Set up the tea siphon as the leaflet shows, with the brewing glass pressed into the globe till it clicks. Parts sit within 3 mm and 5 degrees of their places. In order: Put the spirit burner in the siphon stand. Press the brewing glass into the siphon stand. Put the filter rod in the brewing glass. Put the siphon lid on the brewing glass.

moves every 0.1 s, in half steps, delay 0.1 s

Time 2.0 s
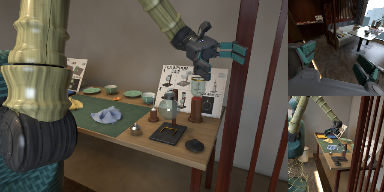C518 R557522383541531414410531468112e453429383

hold
B495500496
B484500487
B469501475
R494496490 B457501465
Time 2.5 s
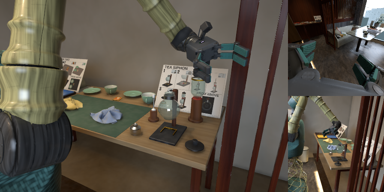C518 R555522376539531413409530471112e451429380

B449502460
R498498499 B446502457
B449502460
B458501467
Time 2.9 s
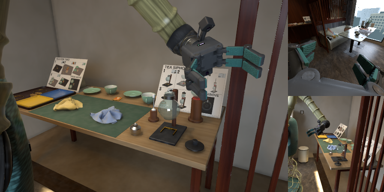C518 R540522337528531409407531482112e439429356

B469501477
B484500488
R502502507
hold
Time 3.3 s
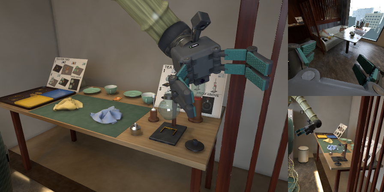C518 R531522319523531408406531487112e430429342

hold
hold
hold
hold
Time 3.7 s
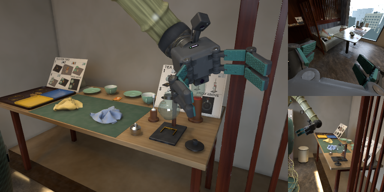C518 R531522320522531408406531487112e430429342

hold
hold
hold
R499502502
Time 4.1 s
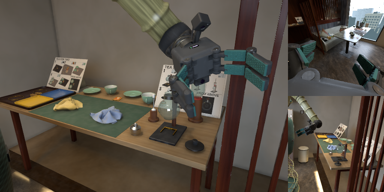C518 R532522320522531408406531487112e430429342

R500508506503500499500
R500516511508500496500
R500524517513500494500
R498534523518500492500
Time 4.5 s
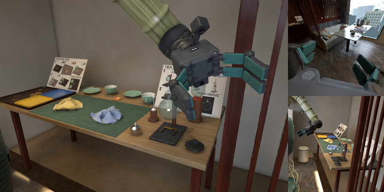C518 R532524322523533408406532488112e431429342

R497544531522502491500e514498486
R497552539527504489500e517498483
R494560547532504488500e517498483
R488564557536506488500e518498481
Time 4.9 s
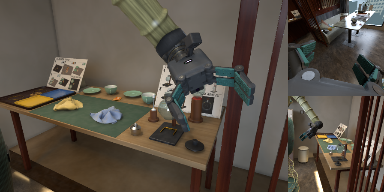C518 R531535329524548416409542497112e433429340

R485568567541510485500e520498480
R481572576548514485500e523498478
R477574587552518487500e525498473
R470570595553522487500e527500472
